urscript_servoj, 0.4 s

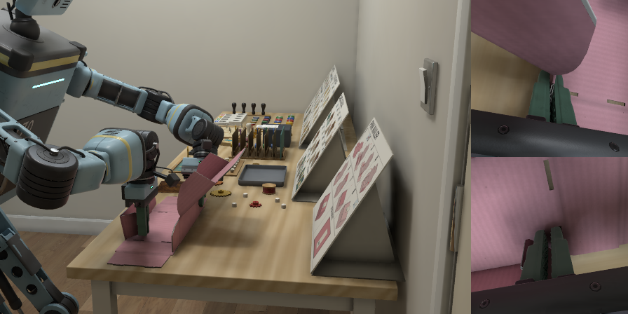R joints 91 30 -84 111 67 -91 80, 422 -96 26, 1 0 -100, 0 -100 0, 6. L joints 86 40 -76 92 97 -56 -51, 517 94 39, 0 -65 -76, -100 0 0, 3. Torso joints 413. Base. Camera 830 -1365 533, -14 96 -24, 99 14 0
servoj([1.5843, 0.5230, -1.4646, 1.9370, 1.1654, -1.5953, 1.3910]) # right
rq_move(240) # right
servoj([1.4985, 0.7054, -1.3205, 1.6139, 1.7002, -0.9766, -0.8859]) # left
rq_move(249) # left
set_torso([0.413])
set_base([0.000, 0.000, 0.0000])

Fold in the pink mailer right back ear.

servoj([1.6209, 0.7714, -1.3867, 2.1847, 1.1135, -1.4914, 1.3568]) # right
rq_move(236) # right
servoj([1.4974, 0.7049, -1.3242, 1.6095, 1.6936, -0.9755, -0.8846]) # left
rq_move(254) # left
set_torso([0.412])
set_base([0.000, 0.000, -0.0001])
